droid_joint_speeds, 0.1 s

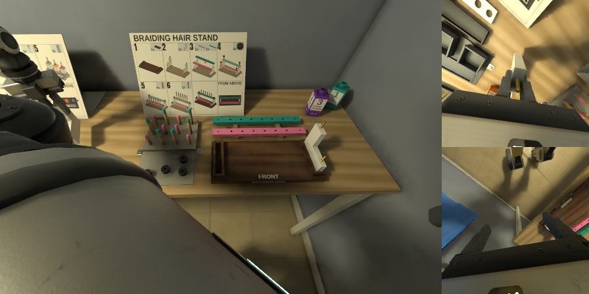R joints 107 56 -80 132 -66 101 -101, 295 -187 292, 0 0 -100, 0 100 0, 110. L joints 68 113 -93 67 108 -72 14, 126 725 123, 0 0 -100, 89 -46 0, 17. Torso joints 466. Base. Head 37 53. Camera 100 45 491, 49 36 -79, 60 -80 0

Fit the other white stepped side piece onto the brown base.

[0.00, 0.00, 0.00, 0.00, 0.00, 0.00, 0.00, 0.00, -0.17, 0.36, 0.61, 0.98, -0.19, -0.30, 0.59, 1.00, -0.001, 0.000, 0.000, 0.00, 0.00, 0.00]
